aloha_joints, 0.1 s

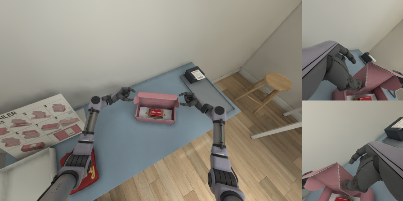R joints 23 11 78 80 -61 11, 619 -135 160, -3 96 -26, 100 3 0, 27, tips 15 17 124, 23 76 126, 5 43 74, -11 40 66, -27 38 60. L joints 19 18 81 85 -57 12, 607 187 159, 4 -97 -26, -100 -4 -1, 28, tips 15 -17 125, 23 -76 126, 5 -43 74, -11 -40 66, -27 -38 59. Torso joints 578. Base. Camera 226 9 794, 49 7 -87, 14 -99 0
[0.338, 0.308, 1.420, 1.483, -0.994, 0.213, 0.29, 0.015, -0.017, 0.125, 0.023, -0.076, 0.126, 0.005, -0.043, 0.074, -0.011, -0.040, 0.066, -0.027, -0.038, 0.059, 0.410, 0.195, 1.355, 1.390, -1.059, 0.194, 0.28, 0.015, 0.017, 0.124, 0.023, 0.076, 0.126, 0.005, 0.043, 0.074, -0.011, 0.040, 0.066, -0.027, 0.038, 0.060, 0.578, 0.000, 0.000, 0.000]

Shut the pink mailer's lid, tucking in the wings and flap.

[0.303, 0.272, 1.482, 1.431, -0.984, 0.249, 0.29, 0.015, -0.018, 0.124, 0.023, -0.076, 0.126, 0.005, -0.044, 0.074, -0.012, -0.041, 0.065, -0.027, -0.038, 0.059, 0.372, 0.155, 1.418, 1.338, -1.051, 0.225, 0.29, 0.015, 0.017, 0.124, 0.024, 0.076, 0.126, 0.005, 0.043, 0.074, -0.012, 0.041, 0.065, -0.027, 0.038, 0.059, 0.578, 0.000, 0.000, 0.000]
